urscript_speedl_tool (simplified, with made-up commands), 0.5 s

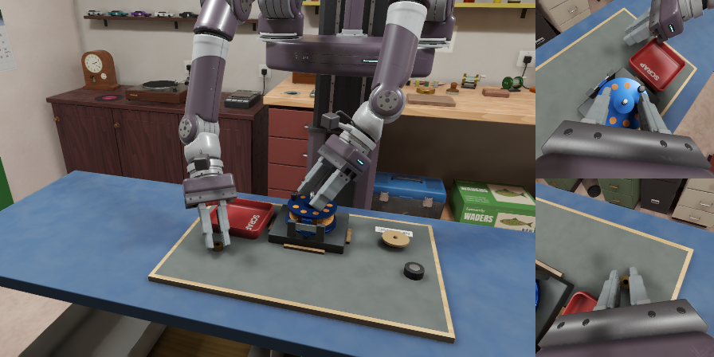R -90 409 600, 20 77 -60, -95 0 -31, 20. L 90 347 666, -60 77 -21, -33 0 95, 48. Base. Camera 441, 0 42 91, 100 -1 0

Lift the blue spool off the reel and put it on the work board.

right: speedl(in_tool([0.000, -0.001, 0.000, 0.00, 0.00, 0.00]), a=5)
right: rq_move(171)
left: speedl(in_tool([0.001, 0.000, 0.001, 0.00, 0.00, 0.00]), a=5)
left: rq_move(183)
set_base([0.000, 0.000, 0.000])
